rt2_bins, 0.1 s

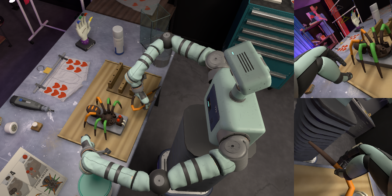R 387 -127 1068, 3 1 -100, -62 79 -1, 8, tips 13 27 104, 20 47 105, 5 48 105. L 637 123 1125, -5 -40 -92, -63 73 -28, 12, tips 13 -22 104, 13 -57 106, 6 -37 62. Base. Camera 401 546 2173, -2 -55 -83, -100 -3 5

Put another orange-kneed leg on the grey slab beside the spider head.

0 131 129 146 128 123 134 255 128 128 128 128 128 128 128 128 128 128 128 128 128 128 128 216 128 128 128 128 128 128 128 128 128 128 128 128
